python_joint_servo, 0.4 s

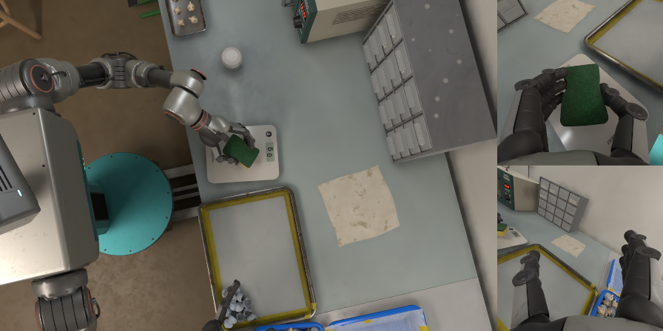R joints -19 36 39 129 -90 46 -149, 472 -377 999, 90 44 -7, 42 -80 44, 126, tips 0 -75 145, 23 74 147, 0 74 147, -23 74 147. L joints 20 18 -22 122 -143 76 -106, 536 34 831, 58 -57 -58, -77 -63 -15, 49, tips 0 37 145, 23 -26 147, 0 -30 147, -23 -29 147. Torso joints 579. Camera 518 -127 2104, 2 9 -100, 98 -22 0
right.servo_j([-0.324, 0.620, 0.678, 2.247, -1.568, 0.810, -2.598])
right.gripper.move(0.126)
right.move_thumb(0.000, -0.075, 0.145)
right.move_index(0.023, 0.074, 0.147)
right.move_middle(0.000, 0.074, 0.147)
right.move_ring(-0.023, 0.074, 0.147)
left.servo_j([0.343, 0.318, -0.380, 2.121, -2.488, 1.322, -1.855])
left.gripper.move(0.049)
left.move_thumb(0.000, 0.037, 0.145)
left.move_index(0.023, -0.026, 0.147)
left.move_middle(0.000, -0.030, 0.147)
left.move_ring(-0.023, -0.029, 0.147)
torso.move(0.579)

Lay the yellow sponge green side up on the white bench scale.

right.servo_j([-0.324, 0.621, 0.678, 2.248, -1.569, 0.809, -2.596])
left.servo_j([0.259, 0.347, -0.391, 2.134, -2.501, 1.249, -1.876])
left.gripper.move(0.034)
left.move_thumb(0.000, 0.034, 0.145)
left.move_middle(0.000, -0.027, 0.147)
left.move_ring(-0.023, -0.026, 0.147)
